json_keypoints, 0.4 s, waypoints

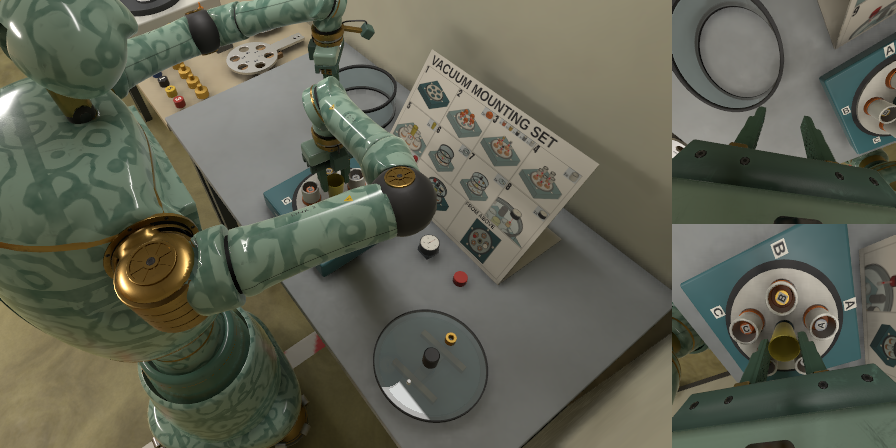R 441 -42 113, 0 0 -100, 99 -13 0, 38. L 580 170 166, 1 0 -100, -69 -72 -1, 50. Base. Camera 122 -597 842, 29 51 -81, 83 -56 -6
{"right": {"points": [440.1, -42.0, 233.5, 411.5, -38.5, 113.4, 469.5, -45.8, 113.6]}, "left": {"points": [579.1, 169.8, 285.7, 556.0, 144.7, 165.4, 604.4, 194.9, 165.9]}, "base": [0.0, 0.0, 0.000]}

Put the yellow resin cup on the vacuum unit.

{"right": {"points": [440.0, -42.2, 218.3, 414.8, -38.8, 98.1, 466.8, -45.4, 98.5]}, "left": {"points": [578.7, 169.6, 286.0, 555.7, 144.6, 165.8, 604.1, 194.8, 166.3]}}
